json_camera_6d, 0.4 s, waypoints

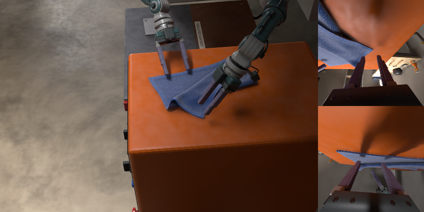R 60 -126 1357, 26 96 -12, 96 -24 16, 64. L 140 -1 1215, -50 70 50, 31 69 -66, 36. Camera 2166, -5 -68 -73
{"right": {"position": [0.060, -0.126, 1.357], "rotation": [-0.122, 0.154, 0.981, 0.958, -0.239, 0.156], "gripper": 0.064}, "left": {"position": [0.140, -0.001, 1.215], "rotation": [0.808, 0.176, 0.562, 0.306, 0.690, -0.656], "gripper": 0.036}}

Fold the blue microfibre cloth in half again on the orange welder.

{"right": {"position": [0.060, -0.125, 1.357], "rotation": [-0.120, 0.161, 0.980, 0.959, -0.238, 0.156], "gripper": 0.064}, "left": {"position": [0.140, 0.002, 1.218], "rotation": [0.808, 0.177, 0.562, 0.307, 0.687, -0.659], "gripper": 0.036}}
